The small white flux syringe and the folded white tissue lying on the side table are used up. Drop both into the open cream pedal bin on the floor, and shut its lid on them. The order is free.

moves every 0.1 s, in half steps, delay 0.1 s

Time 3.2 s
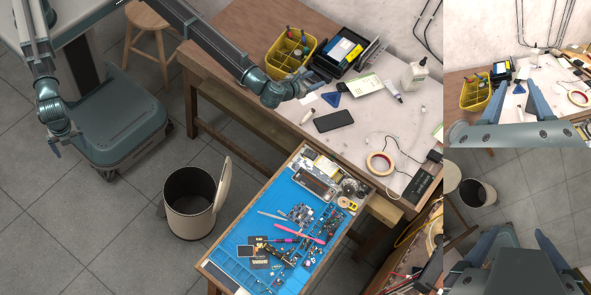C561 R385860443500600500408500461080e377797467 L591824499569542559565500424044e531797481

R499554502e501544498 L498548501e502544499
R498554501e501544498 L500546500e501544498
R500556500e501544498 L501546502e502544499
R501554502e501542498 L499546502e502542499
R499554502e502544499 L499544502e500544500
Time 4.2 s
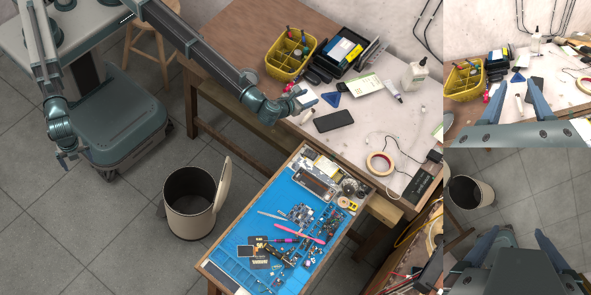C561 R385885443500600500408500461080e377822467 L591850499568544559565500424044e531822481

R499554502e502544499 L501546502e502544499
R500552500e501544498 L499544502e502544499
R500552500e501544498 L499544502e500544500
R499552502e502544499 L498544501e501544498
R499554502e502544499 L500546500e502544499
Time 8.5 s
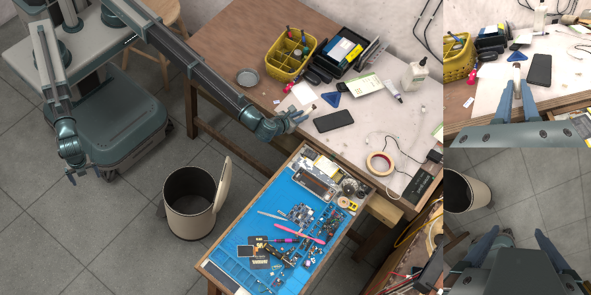C561 R385916443500600500408500461080e376853467 L590882500567545559566500424016e532853483

L406486476503518497500
L401496473502518501500
L401500473501518504500
L403504473499520504500
L403508473497520505500
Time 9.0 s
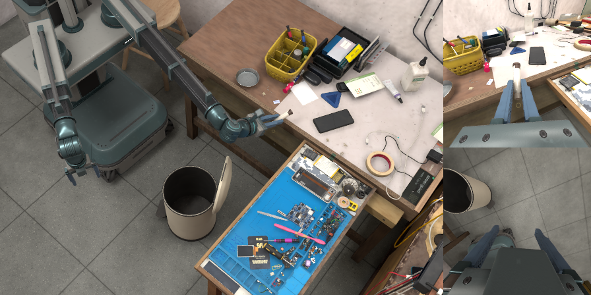C561 R385916443500600500408500461080e376853467 L564880493577543548552502414016e504853483

L401512471498520507500
L401516471496520509500
L401520471497520511500
L401524471495522514500
L401524473495522514500
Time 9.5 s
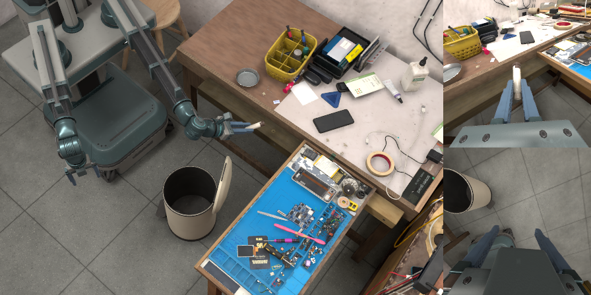C561 R385916443500600500408500461080e376853467 L536885484581550531534503406016e476853487

L401524473495522514500
L401524471495522514500
L401522471495522514500
L401522471497522513500
L399522472497522513500
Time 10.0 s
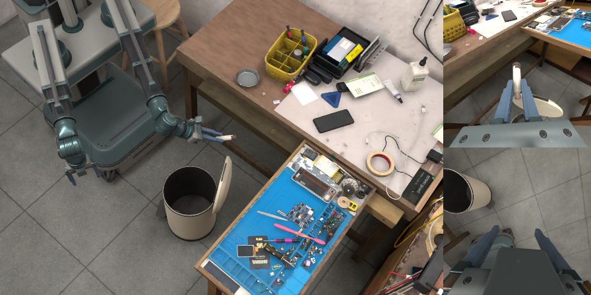C561 R385916443500600500408500461080e376853467 L509892476578561512513503401016e453853492

L401520473495522514500
L408518475495520512500
L419514478497518511500
L439510483498514509500
L464506491499508504500
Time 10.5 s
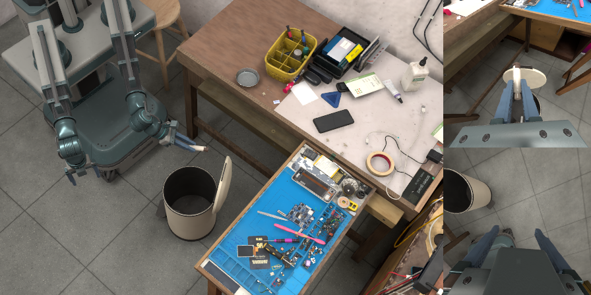C561 R385916443500600500408500461080e377853467 L485897469572569496494500400016e435853496

L482502497
hold
L501498502500500500500
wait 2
R501502502 L501500502
R501508502e502512499 L499508502e501512502
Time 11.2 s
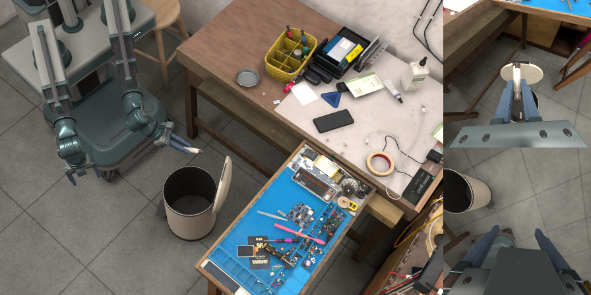C561 R385916443500600500408500461080e376853467 L481898468570571494491500400016e431853496

R501516502e502518499 L499516502e501518502
R500524500e501526498 L501524502e501526502
R500532500e501534498 L501532502e500534500
R499538502e500540500 L501538502e501540502
R499544502e500542500 L499544502e502542501
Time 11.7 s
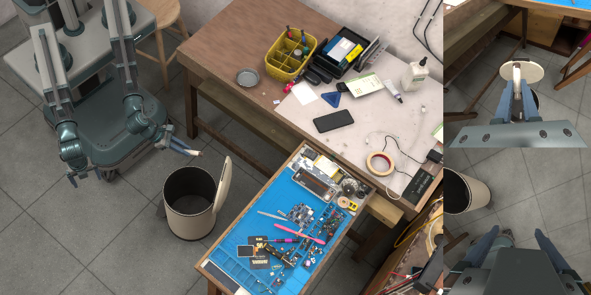C561 R385922443500600500408500461080e377859467 L481904468571571494491500400016e431859497

R501550502e502544499 L499550502e504544501
R500556500e502544499 L501554502e506544500
R500552500e502544499 L501548502e504544499
R499554502e500544500 L500548500e502544499
R499554502e500544500 L498548501e502544499
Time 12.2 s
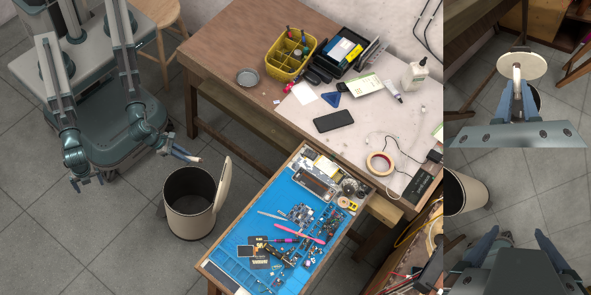C561 R385934443500600500408500461080e377871467 L481917468569572494491500400016e432871497

R501554502e502544499 L499548502e502544501
R501554502e502542499 L499546502e501542502
R501554502e502544499 L501546502e500544500
R500554500e499544498 L501548502e502544499
R500554500e501544498 L501548502e502544499
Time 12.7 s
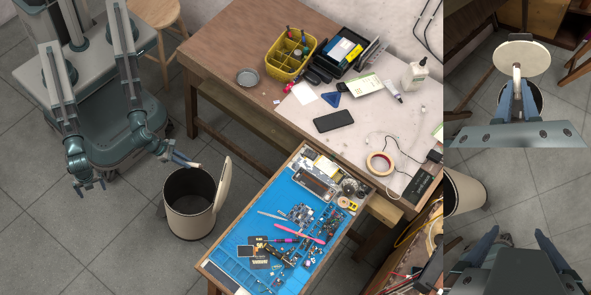C561 R385947443500600500408500461080e377884467 L481929468569572494491500400016e432884496

R499554502e500544500 L500548500e502544499
R499554502e500544500 L500548500e502544499
R500554500e502544499 L499548502e501544502
R500556500e501544498 L499548502e501544502
R501554502e502544499 L501548502e500544500
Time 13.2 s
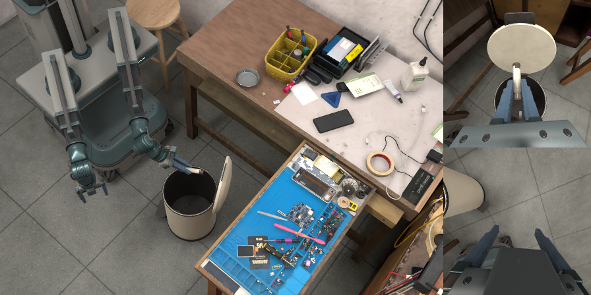C561 R385959443500600500408500461080e377896467 L481942468569572494491500400016e432896496

R499554502e500544500 L500548500e502544499
R501554502e500544500 L500546500e500544500
R500552500e502544499 L499546502e498544501
R500554500e502544499 L499548502e501544502
R498554501e500544500 L501548502e502544499
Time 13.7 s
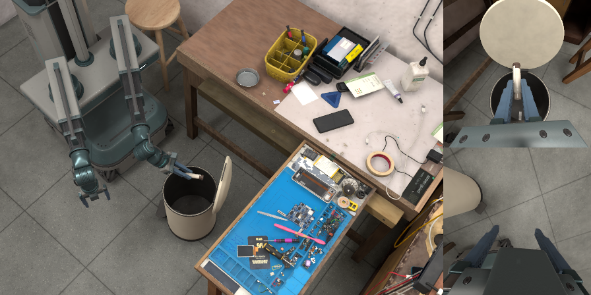C561 R385972443500600500408500461080e377909467 L481954468569572494491500400016e432909496

R499554502e500544500 L500548500e502544499
R501554502e502544499 L500548500e502544499
R500554500e502544499 L498548501e500544500
R500554500e502544499 L501546502e501544502
R501552502e502542499 L501546502e501542502
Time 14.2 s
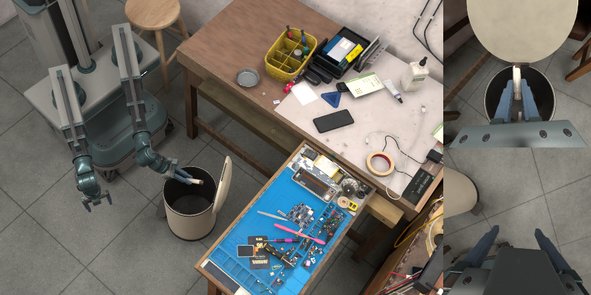C561 R385984443500600500408500461080e377921467 L481967468569572494491500400016e432921496

R501550502e502544499 L501544502e499544502
R500542500e500544500 L498536501e496544501
R500532500e499536498 L498528501e494536502
R500518500e500522500 L501516502e498522501
R499506502e500510500 L501506502e501510502
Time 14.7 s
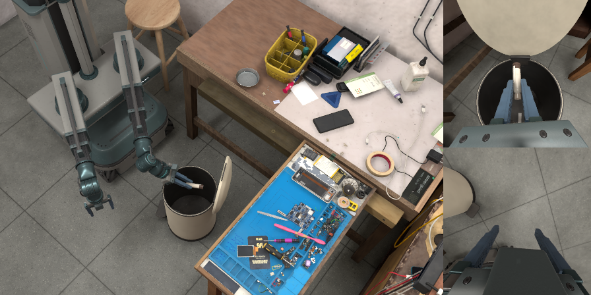C561 R385996443500600500408500461080e377933467 L481978468571571494491500400016e431933497

hold
hold
R500496500
hold
hold
L500498500500500500530
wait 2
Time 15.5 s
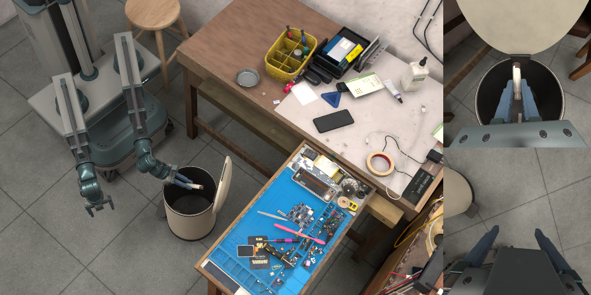C561 R385997443500600500408500461080e377934467 L481979468571571494491500400016e431934496

hold
hold
hold
hold
hold
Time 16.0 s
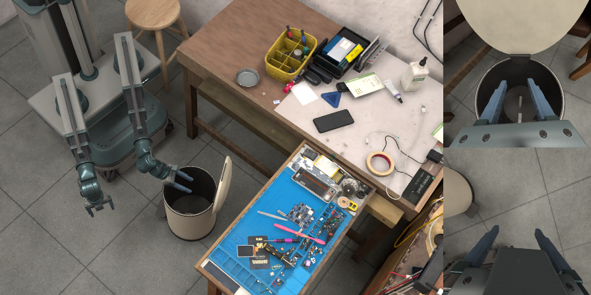C561 R385997443500600500408500461080e377934467 L481979468570571494491500400046e431934496

hold
hold
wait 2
R500492500 L501492502
R500486500e502488499 L501486502e501488502
R500478500e502480499 L501478502e501480502
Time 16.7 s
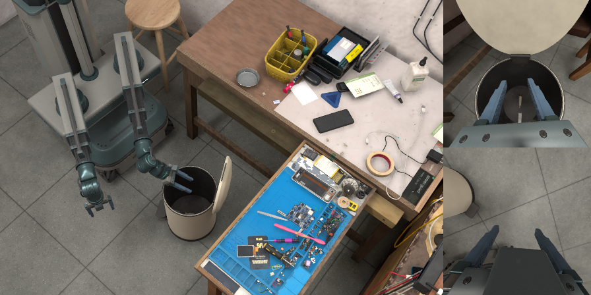C561 R385997443500600500408500461080e377934467 L481979468570571494491500400046e431934496

R501470502e502472499 L500470500e500472500
R501462502e502464499 L498462501e500464500
R500454500e500460500 L498454501e499460502
R500448500e500458500 L501448502e497458503
R499442502e500456500 L501444502e497456503
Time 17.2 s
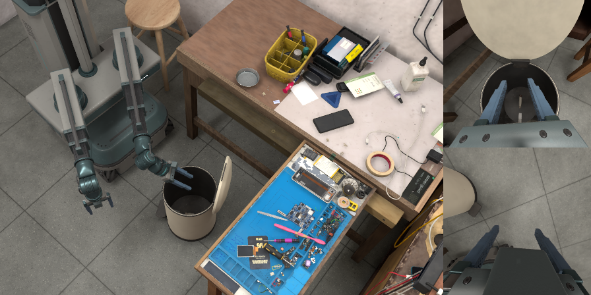C561 R385990443500600500408500461080e377926467 L481972468571571494491500400046e431926496

R499442502e500456500 L500444500e494456502
R500440500e502456499 L500444500e496456501
R500440500e501458498 L499446502e499458502
R500442500e502458499 L499448502e499458502
R501440502e502456499 L500446500e498456501
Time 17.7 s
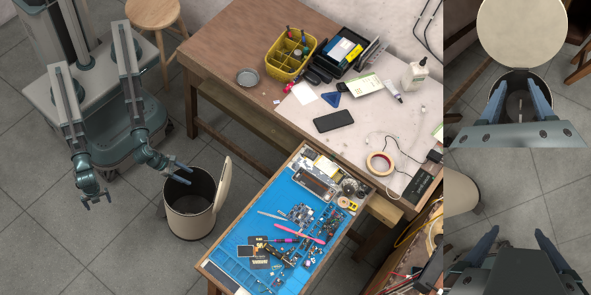C561 R385976443500600500408500461080e377913467 L481957468572569494491500400046e431913497

R501440502e502456499 L500446500e500456500
R501440502e500456500 L501446502e499456502
R498440501e499456498 L501446502e499456502
R498440501e499456498 L501448502e499456502
R500438500e502456499 L498446501e498456501
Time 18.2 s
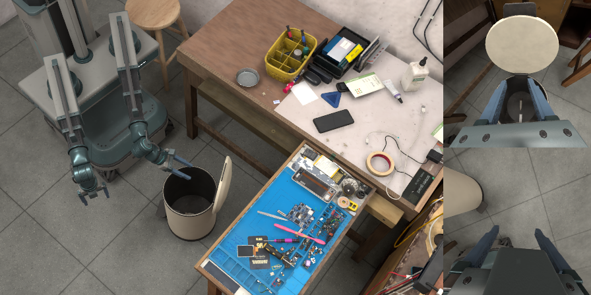C561 R385964443500600500408500461080e377901467 L481944468572569494491500400046e431901497

R501438502e502456499 L499446502e498456501
R501442502e502456499 L501450502e501456502
R501442502e502456499 L501450502e501456502
R500442500e502456499 L500448500e500456500
R498438501e499456498 L500444500e496456501
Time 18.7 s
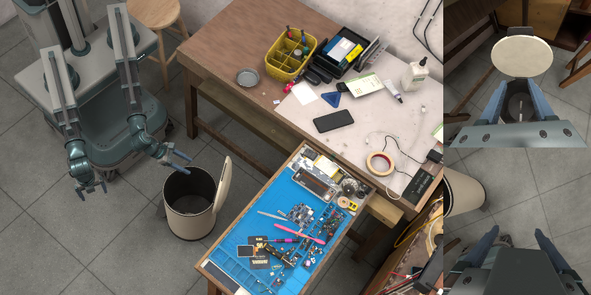C561 R385951443500600500408500461080e377888467 L481932468572569494491500400046e431888497

R498440501e500456500 L501446502e499456502
R501440502e502456499 L499448502e499456502
R501438502e502456499 L499446502e499456502
R501440502e502456499 L501446502e498456501
R501440502e502456499 L501446502e500456500
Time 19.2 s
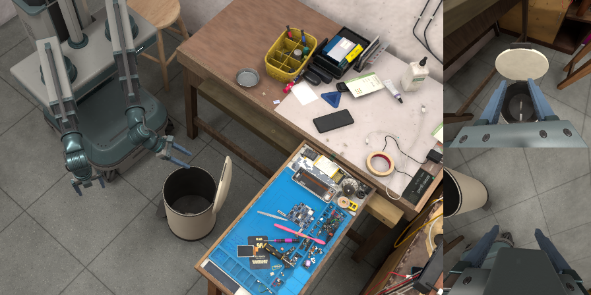C561 R385940443500600500408500461080e377876467 L481921468572569494491500400046e431876497

R501440502e502456499 L500448500e500456500
R498442501e500456500 L500448500e500456500
R498440501e499456498 L501448502e501456502
R501442502e502458499 L499448502e499458502
R501444502e502456499 L499450502e501456502
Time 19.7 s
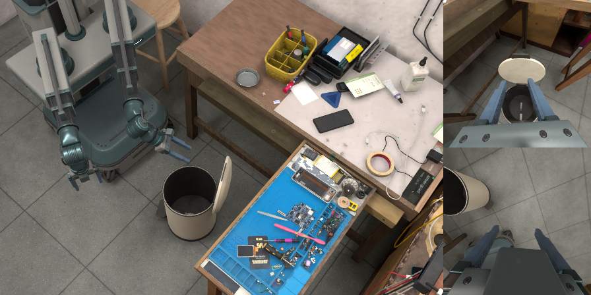C561 R385928443500600500408500461080e377863467 L481908468572569494491500400046e431863496

R501450502e502456499 L501456502e504456501
R499460502e500464500 L501466502e504464501
R499474502e500476500 L501476502e502476501
R500486500e501488498 L501486502e501488502
L501492502
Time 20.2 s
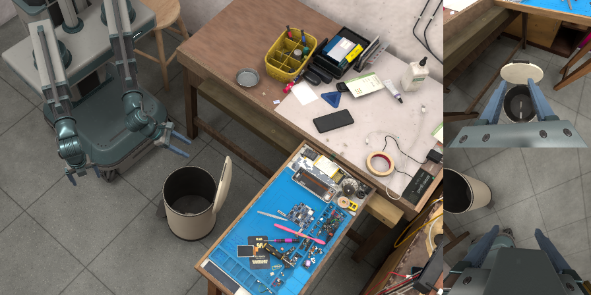C561 R385916443500600500408500461080e377853467 L481898468570571494491500400046e431853496

hold
hold
R499496502 L510494508498502499500
L525492514
L544490523495504497500
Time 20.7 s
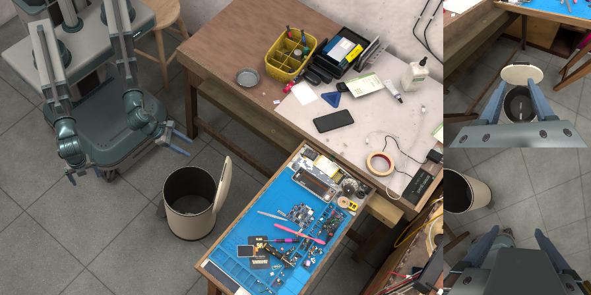C561 R385915443500600500408500461080e377853467 L483897469571570493490499400046e432853497

L560486529494508493500
L575482540494508491500
L584478543493508489500
L587476545492508488500
L587474545492508488500
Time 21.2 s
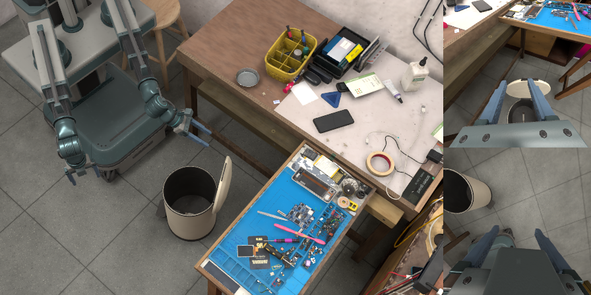C561 R385915443500600500408500461080e376853467 L502893478575564484484495401046e444853510

L587472545494508487500
L587470545494508485500
L587468545496506485500
L587468545496506485500
L587470545498506486500
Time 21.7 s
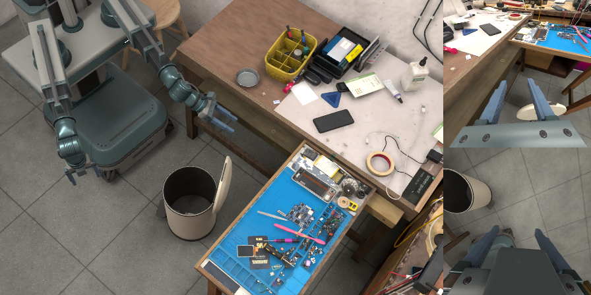C561 R385915443500600500408500461080e376853467 L526886490581553476476493403046e461853525

L585472547498506486500
L585478545499504490500
L587484547502504491500
L587490547503504495500
L587494547503504497500
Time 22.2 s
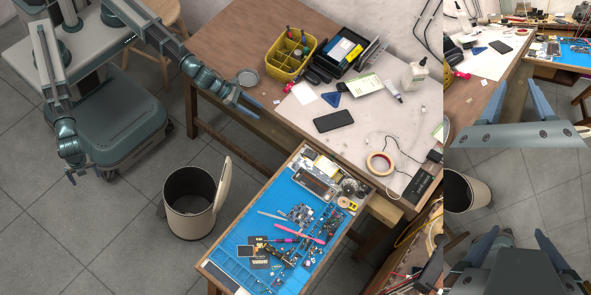C561 R385915443500600500408500461080e377853467 L548882501584546472471495404046e479853537

L587496547504504499500
L585498547504504499500
L578496543504504499500
L566494536501504498500
L547494529501502498500
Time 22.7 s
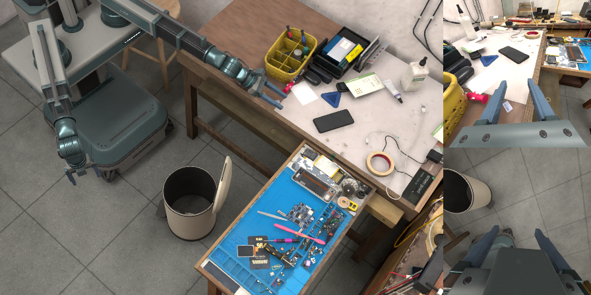C561 R385915443500600500408500461080e376853467 L574881514584546470467499406046e499853547

L530494519
L513496509
hold
hold
hold
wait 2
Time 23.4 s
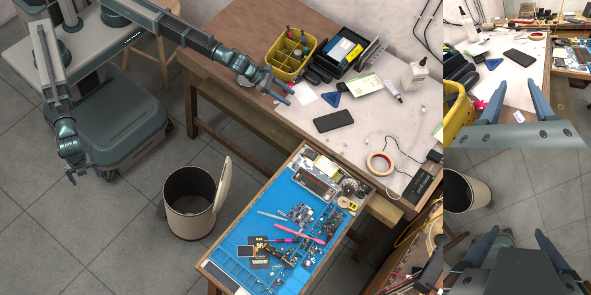C561 R385915443500600500408500461080e377853467 L579881517584545470466499406046e506853550

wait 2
L501498504500496500500
L504500505501488502500
L507502511501480502500
L510500514501472502500
L511498518500468500500
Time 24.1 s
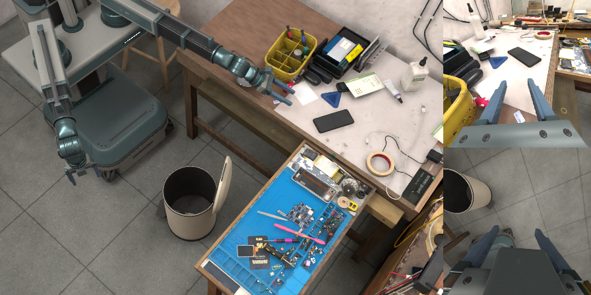C561 R385915443500600500408500461080e377853467 L580882518586546477474500403046e506853547

L513496517500466500500
L513498517500464500500
L512498515500464500500
L511498518500466500500
L512500520501466502500
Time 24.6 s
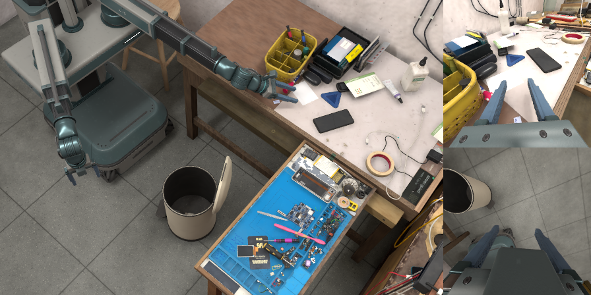C561 R385915443500600500408500461080e377853467 L584882523588547508509500400046e509853535

L513502517499466502500
L513502517499464502500
L513502517499464502500
L513504517499466502500
L518512522496470507500
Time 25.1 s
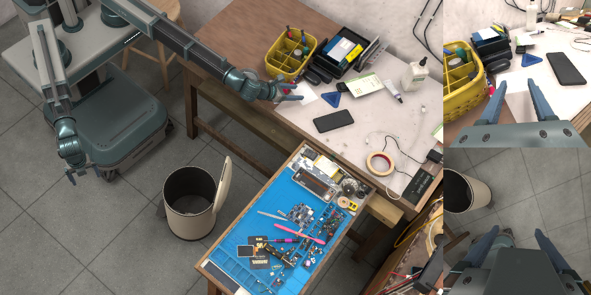C561 R385915443500600500408500461080e376853467 L588883527580549536541499409046e518853523

L525522524493476512500
L527528522492486515500
L521526517492494515500
L516520512493500512500
L510514508494500508500
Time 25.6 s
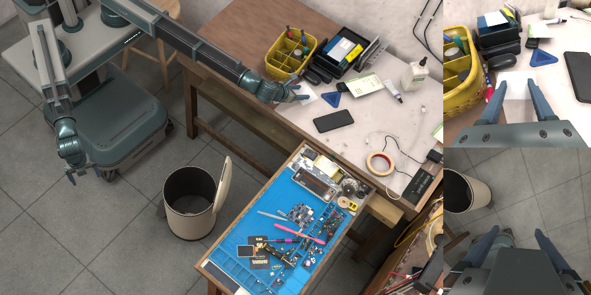C561 R385915443500600500408500461080e376853467 L594890532567560544555500416046e531853520

L503506503
L501502502499500502500
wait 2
L501500502
L501500502498500501490
L499500502498500501490
L501500502498500501490
hold
